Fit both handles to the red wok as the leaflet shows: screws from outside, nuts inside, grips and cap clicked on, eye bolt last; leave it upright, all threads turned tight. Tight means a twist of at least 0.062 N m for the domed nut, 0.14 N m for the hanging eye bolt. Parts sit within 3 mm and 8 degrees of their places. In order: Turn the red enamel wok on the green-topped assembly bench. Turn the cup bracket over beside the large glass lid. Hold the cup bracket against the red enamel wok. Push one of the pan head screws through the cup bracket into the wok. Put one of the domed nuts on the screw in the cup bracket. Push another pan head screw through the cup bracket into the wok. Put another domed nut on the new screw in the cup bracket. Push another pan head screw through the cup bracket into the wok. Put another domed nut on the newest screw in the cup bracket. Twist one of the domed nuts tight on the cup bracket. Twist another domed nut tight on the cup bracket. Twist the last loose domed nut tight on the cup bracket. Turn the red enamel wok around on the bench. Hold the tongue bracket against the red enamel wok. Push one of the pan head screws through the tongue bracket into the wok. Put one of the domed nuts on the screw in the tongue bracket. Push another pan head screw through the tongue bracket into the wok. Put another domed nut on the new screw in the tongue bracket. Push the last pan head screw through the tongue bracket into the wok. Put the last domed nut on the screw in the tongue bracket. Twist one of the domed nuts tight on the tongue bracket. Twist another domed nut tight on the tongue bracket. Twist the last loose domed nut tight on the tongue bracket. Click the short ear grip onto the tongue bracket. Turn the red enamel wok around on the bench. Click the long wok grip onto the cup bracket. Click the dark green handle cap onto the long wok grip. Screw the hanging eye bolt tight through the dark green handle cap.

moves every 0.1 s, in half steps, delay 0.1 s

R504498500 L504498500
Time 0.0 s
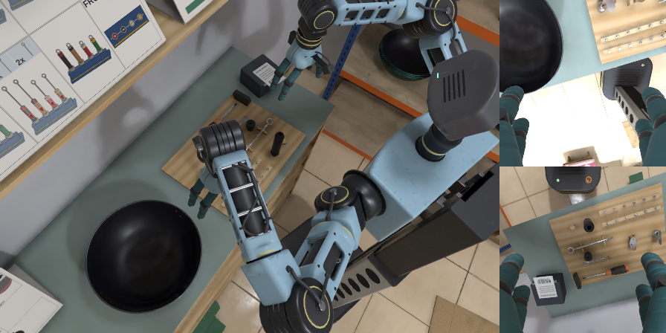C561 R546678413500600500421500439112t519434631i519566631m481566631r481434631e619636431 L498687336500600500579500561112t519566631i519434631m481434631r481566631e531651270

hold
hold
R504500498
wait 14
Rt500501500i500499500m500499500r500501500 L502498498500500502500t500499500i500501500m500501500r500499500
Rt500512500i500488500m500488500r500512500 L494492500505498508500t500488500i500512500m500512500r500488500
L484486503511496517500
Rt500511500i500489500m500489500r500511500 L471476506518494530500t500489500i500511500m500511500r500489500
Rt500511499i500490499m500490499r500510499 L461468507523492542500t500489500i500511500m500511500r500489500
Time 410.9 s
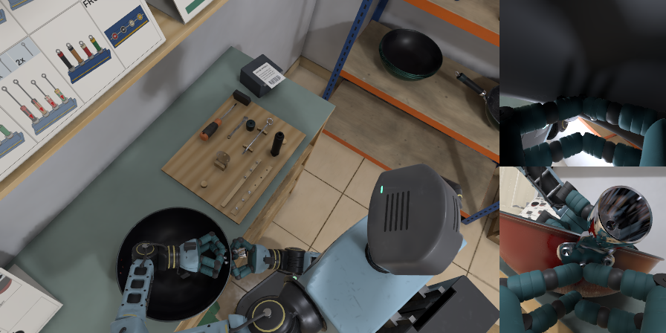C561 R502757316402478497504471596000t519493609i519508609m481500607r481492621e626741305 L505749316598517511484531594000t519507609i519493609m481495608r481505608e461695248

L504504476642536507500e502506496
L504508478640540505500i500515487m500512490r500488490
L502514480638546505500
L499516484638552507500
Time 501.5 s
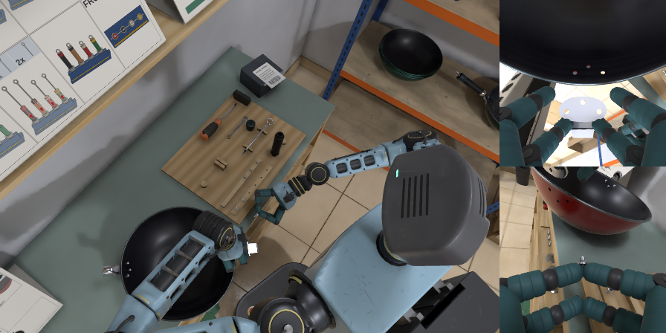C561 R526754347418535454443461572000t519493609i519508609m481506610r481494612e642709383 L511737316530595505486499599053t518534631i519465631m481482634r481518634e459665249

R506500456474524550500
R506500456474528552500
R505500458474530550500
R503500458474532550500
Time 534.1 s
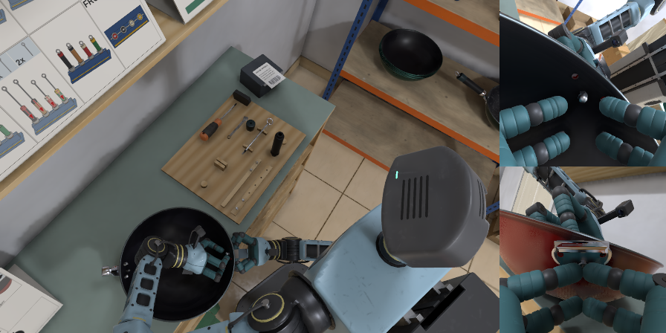C561 R504757319406469485495469595000t519493609i519508609m481506610r481494612e619732316 L504756313587549505539438431025t519521609i519480609m481481609r481520609e463689246

Lm500499500
Lm500499500
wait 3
L498496498
L492494497
L488486497494498502500
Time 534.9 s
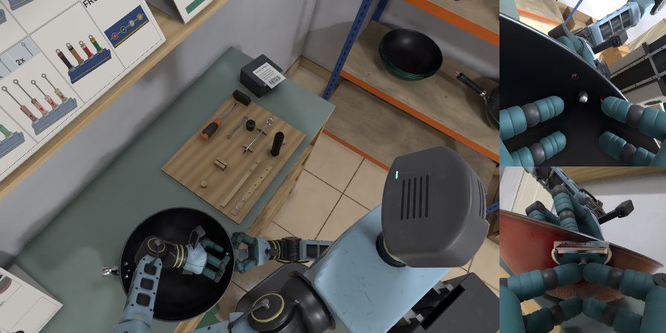C561 R504757319406469485495469595000t519493609i519508609m481506610r481494612e619732316 L504756313587549505539438431030t519523609i519477609m481477609r481523609e463689246

L486478497488492505500
L494462498469482510500
L506446500449470516500
L520434504432458519500
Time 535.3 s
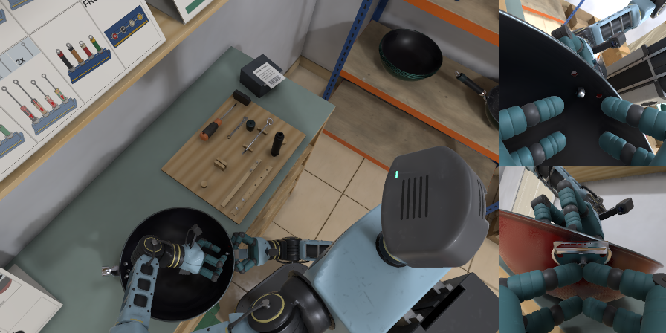C561 R504757319406469485495469595000t519493609i519508609m481506610r481494612e619732316 L502753313586551505542435437030t519523609i519477609m481477609r481523609e463686244

L530432504424448522500
L534434505422440522500
L536440505422432522500
L536450505424426518500
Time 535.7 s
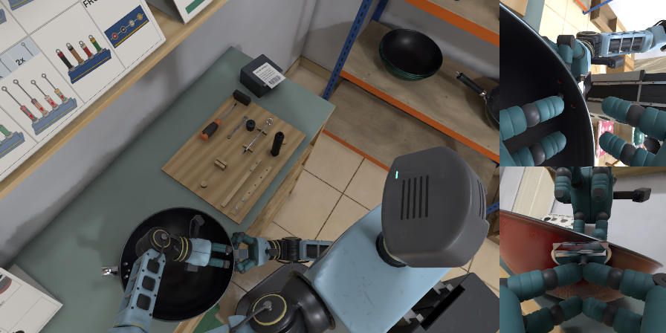C561 R504757319406469485495469595000t519493609i519508609m481506610r481494612e619732316 L505743313578562503562424479030t519523609i519477609m481477609r481523609e462680241

L536462505428422516500
L536476505433418513500
L536488505435416509500
L536504505440412503500
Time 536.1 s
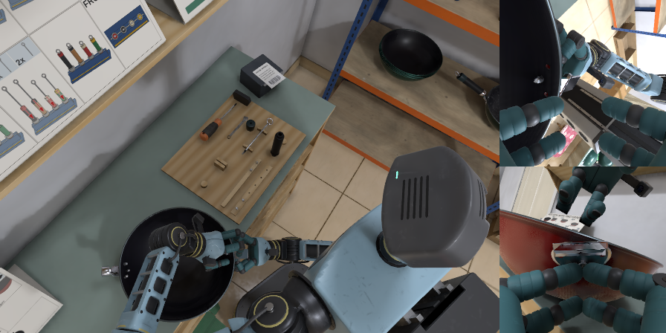C561 R504757319406469485495469595000t519493609i519508609m481506610r481494612e619732316 L509737314570571506567432529030t519523609i519477609m481477609r481523609e463676238

L536516503442408499500
L536530503446406494500
L536538503449406490500
L532538503457418486500
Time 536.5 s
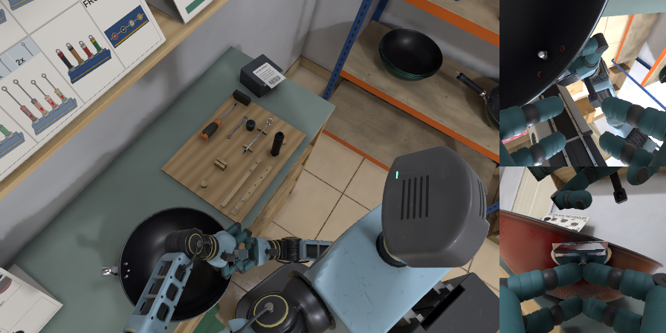C561 R504757319406469485495469595000t519493609i519508609m481506610r481494612e619732316 L515738315563576515536454581030t519523609i519477609m481477609r481523609e464675236

L528534502465432487500
L520522502479456490500
L512512501488476495500
hold
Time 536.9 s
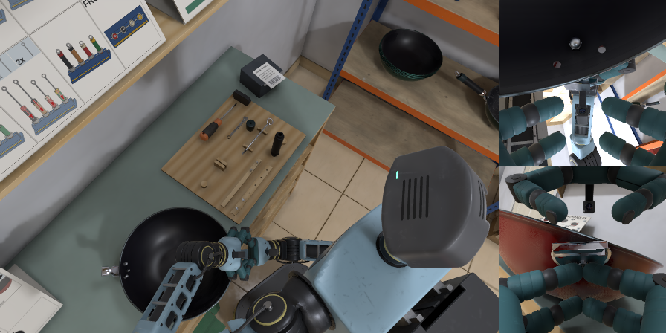C561 R504757319406469485495469595000t519493609i519508609m481506610r481494612e619732316 L520744316560576524497472596030t519523609i519477609m481477609r481523609e464676235

hold
hold
hold
L504506498502498506500
L506512498505498510500
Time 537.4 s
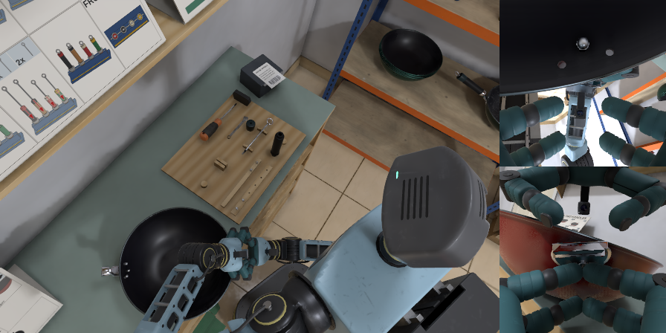C561 R504757319406469485495469595000t519493609i519508609m481506610r481494612e619732316 L520745316560576525493474596030t519523609i519477609m481477609r481523609e464676235

L510522499511496519500
L514526499512498523500
L516526503512498521500
L516524503509498517500
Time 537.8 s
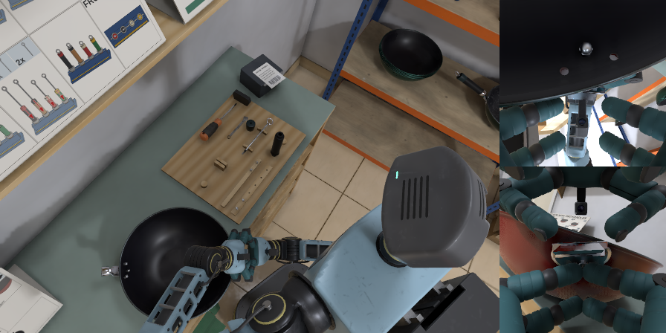C561 R504757319406469485495469595000t519493609i519508609m481506610r481494612e619732316 L520747316555579528493471595030t519523609i519477609m481477609r481523609e465677234

L512518505
L510512505
hold
hold
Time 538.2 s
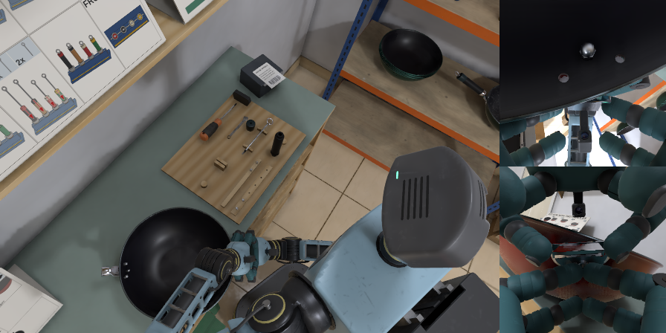C561 R504757319406469485495469595000t519493609i519508609m481506610r481494612e619732316 L522751317548582532495466594030t519523609i519477609m481477609r481523609e464679236

hold
hold
Lt500495500i500505500m500505500r500495500
hold
Lt500495500i500505500m500505500r500495500
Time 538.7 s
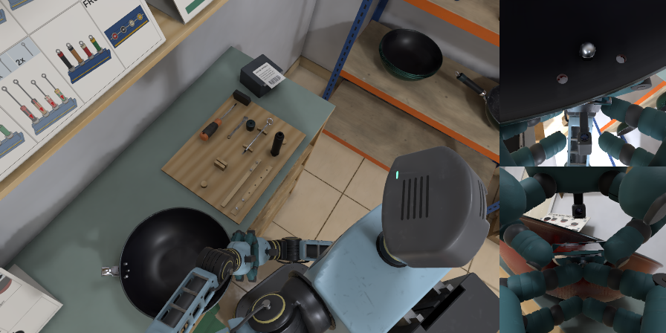C561 R504757319406469485495469595000t519493609i519508609m481506610r481494612e619732316 L523752317547582532495466594026t519521609i519479609m481479609r481521609e464679236

Lt500500499i500500499m500505500r500495500
Lt500501499i500500499m500505500r500495500
Lm500505500r500495500
Lm500505500r500495500
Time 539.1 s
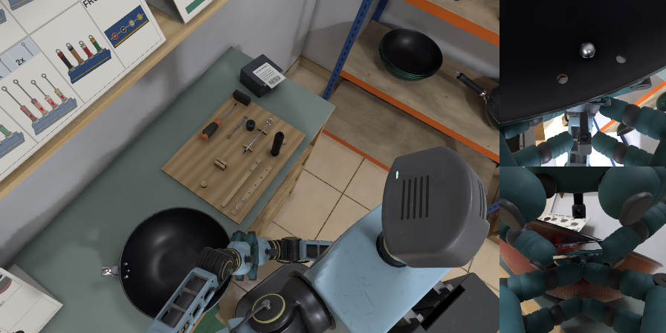C561 R504757319406469485495469595000t519493609i519508609m481506610r481494612e619732316 L523752317547582532495466594024t519520609i519479609m481485609r481515609e464679236

Lm500505500r500495500
Lm500505500r500495500
Lm500505500r500495500
Lm500505500r500495500
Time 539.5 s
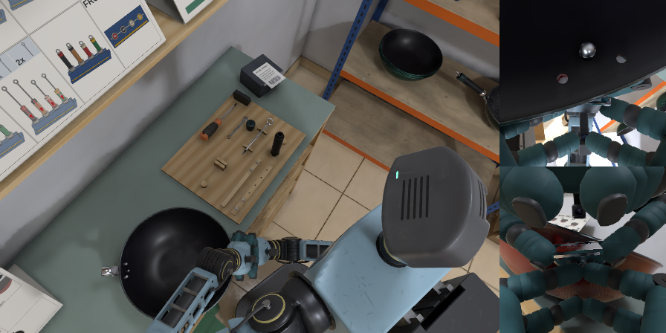C561 R504757319406469485495469595000t519493609i519508609m481506610r481494612e619732316 L523752317547582532495466594025t519520609i519479609m481490609r481510609e464679236

Lm500505500r500495500
Lt500495498i500508496m500505496r500494496
Lt500490494i500515490m500511489r500489489
Lt500487491i500519485m500516483r500485483
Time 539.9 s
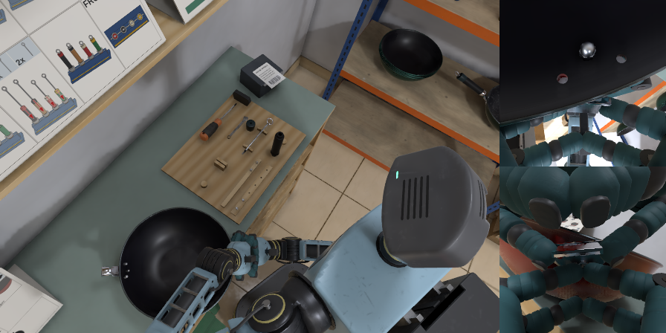C561 R504757319406469485495469595000t519493609i519508609m481506610r481494612e619732316 L523752317547582532495466594023t519520609i519480609m481494609r481506610e464679236

Li500518487m500514486r500486485
Lt500488492i500518487m500515487r500485486
Lt500493495i500509496m500515488r500485488
Lt500497498i500501502m500513492r500487492
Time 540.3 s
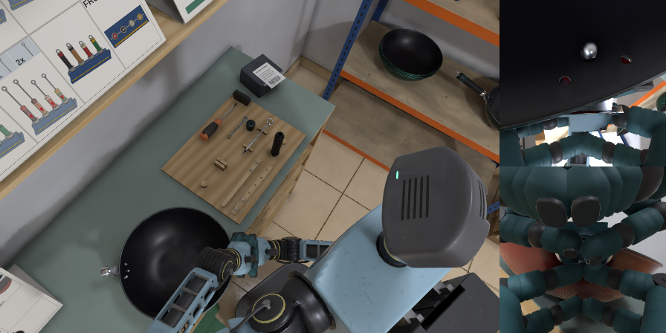C561 R504757319406469485495469595000t519493609i519508610m481506610r481494612e619732316 L523752317548582532495466594000t519510605i519496600m481495607r481505607e464679236

Lt500500501i500497506m500509496r500491496
L502498498t500500501
Lt500499500i500499502m500510493r500490493
Lt500498499i500501500
